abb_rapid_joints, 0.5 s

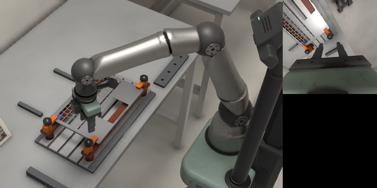R joints -46 19 0 86 0 75 165, 399 373 199, 0 0 -100, -88 48 0, 46. Torso joints 447. Base. Camera -190 1128 1349, 32 -60 -73, -85 -52 5
MoveAbsJ [-45.9,19.2,0.2,86.2,0.1,74.5,165.1], vmax, fine, tool0;
g_MoveTo 45.9;
Set_torso [447.3];
Set_base [0.0,0.0,0.0];

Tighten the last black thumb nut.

Stop;
